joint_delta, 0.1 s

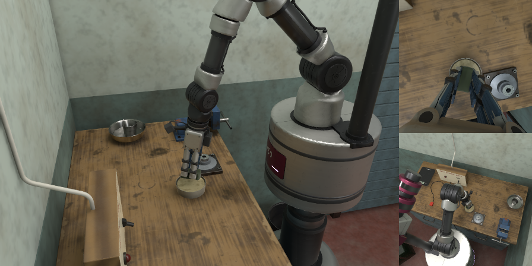R joints -1 38 125 -19 11 46, 443 -5 87, 13 -6 -99, -44 -90 -1, 27. Torso joints 121. Camera 619 898 754, -19 -84 -50, -97 22 0

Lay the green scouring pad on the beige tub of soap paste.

R501503500494496503498
